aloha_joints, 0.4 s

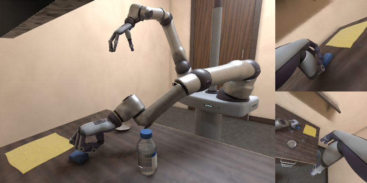R joints -20 7 99 -38 48 33, 507 -242 395, 0 0 -100, 100 0 0, 106, tips 16 -12 136, 28 115 137, 6 116 138, -18 116 134. L joints -4 87 39 -138 12 120, 861 49 22, 44 -4 -90, -89 9 -44, 0, tips 17 -42 113, 24 -59 114, 6 -33 87, -11 -29 77. Camera 952 565 352, -53 -81 -23, -83 56 -5
[-0.069, 1.526, 0.677, -2.414, 0.206, 2.098, 0.00, 0.017, -0.042, 0.113, 0.024, -0.059, 0.114, 0.006, -0.033, 0.087, -0.011, -0.029, 0.077, -0.345, 0.129, 1.728, -0.667, 0.841, 0.569, 1.00, 0.016, -0.012, 0.136, 0.028, 0.115, 0.137, 0.006, 0.116, 0.138, -0.018, 0.116, 0.134]

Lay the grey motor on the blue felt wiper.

[-0.072, 1.530, 0.675, -2.438, 0.214, 2.123, 0.00, 0.018, -0.044, 0.112, 0.024, -0.056, 0.113, 0.005, -0.033, 0.087, -0.011, -0.029, 0.077, -0.345, 0.129, 1.728, -0.667, 0.842, 0.569, 1.00, 0.016, -0.012, 0.136, 0.028, 0.115, 0.137, 0.005, 0.116, 0.138, -0.018, 0.116, 0.134]
